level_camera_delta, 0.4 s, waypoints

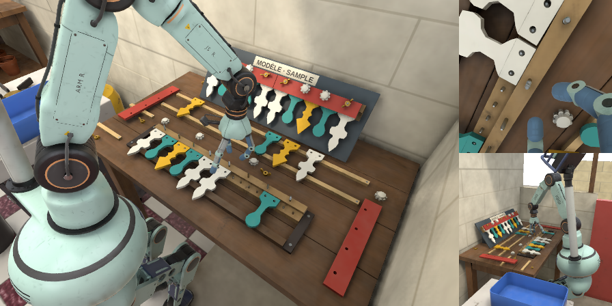R 1 605 583, -6 99 -9, 62 11 78, 85, tips 0 -95 140, 24 14 147, -24 14 147. Base. Camera 676, -1 71 70, 100 2 0

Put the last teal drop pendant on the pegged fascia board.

R617510607501500500501i500500500m500500500 B500500500
